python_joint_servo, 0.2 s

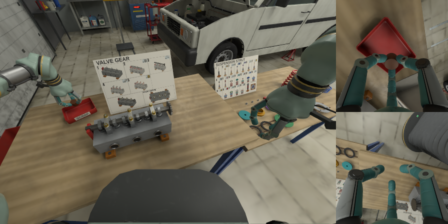R joints 139 65 -124 132 -101 103 115, 336 -307 1089, 0 0 -100, -5 100 0, 40, tips 0 -28 146, 25 14 147, -24 14 147. L joints 93 52 -105 56 -111 84 8, 612 520 943, 18 9 -98, 87 45 20, 26, tips 0 19 146, 18 -11 146, -19 -11 146. Torso joints 389. Base. Head 0 48. Camera 105 1 1422, 67 0 -74, 0 -100 0
right.servo_j([2.425, 1.128, -2.168, 2.310, -1.761, 1.806, 2.014])
right.gripper.move(0.040)
right.move_thumb(0.000, -0.028, 0.146)
right.move_index(0.025, 0.014, 0.147)
right.move_middle(-0.024, 0.014, 0.147)
left.servo_j([1.628, 0.901, -1.841, 0.979, -1.943, 1.458, 0.148])
left.gripper.move(0.026)
left.move_thumb(0.000, 0.019, 0.146)
left.move_index(0.018, -0.011, 0.146)
left.move_middle(-0.019, -0.011, 0.146)
torso.move(0.389)
base.move(0.000, 0.000, 0.000)
head.move(-0.002, 0.836)

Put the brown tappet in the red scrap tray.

right.move_index(0.024, 0.014, 0.146)
left.servo_j([1.609, 0.899, -1.835, 0.975, -1.945, 1.432, 0.162])
left.gripper.move(0.011)
left.move_thumb(0.000, 0.004, 0.139)
left.move_index(-0.002, 0.000, 0.135)
left.move_middle(-0.001, -0.001, 0.136)
head.move(-0.003, 0.834)
